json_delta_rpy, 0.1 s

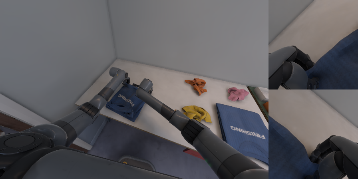R 631 15 821, -10 3 -99, 95 -28 -11, 30, tips 16 22 124, 25 68 125, 6 69 124, -14 67 121. L 700 211 821, -11 2 -99, -93 36 11, 6, tips 18 -41 119, 25 -63 123, 6 -64 122, -14 -64 121. Base. Head 11 49. Camera 126 15 1451, 65 13 -75, 20 -98 0

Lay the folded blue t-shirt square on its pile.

{"right": {"position": {"x": -0.7, "y": 0.0, "z": 0.4}, "grip": 0.23, "middle": {"middle_x": 0.0, "middle_y": 1.3, "middle_z": 0.0}, "ring": {"ring_x": 0.2, "ring_y": -2.1, "ring_z": 0.0}}, "left": {"position": {"x": -0.6, "y": 0.5, "z": -0.2}, "grip": 0.00, "ring": {"ring_x": 0.2, "ring_y": 1.0, "ring_z": 0.0}}}
